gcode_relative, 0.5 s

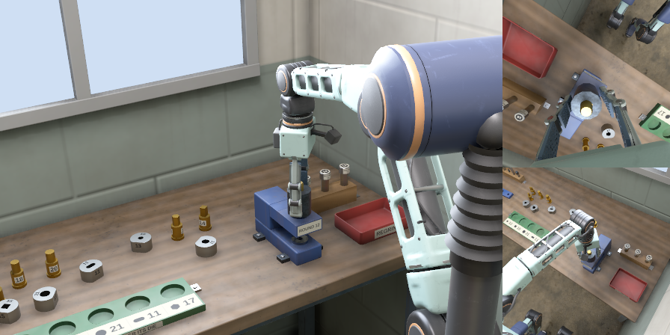R 582 -189 142, 0 -1 -100, -61 79 -1, 63. Base. Camera -434 692 862, 73 -54 -43, -61 -79 -4

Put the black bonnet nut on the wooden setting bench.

G91 G1 X-0.3 Y-0.3 Z0.1 A0.8 B-0.3 C-60.7 S63.0
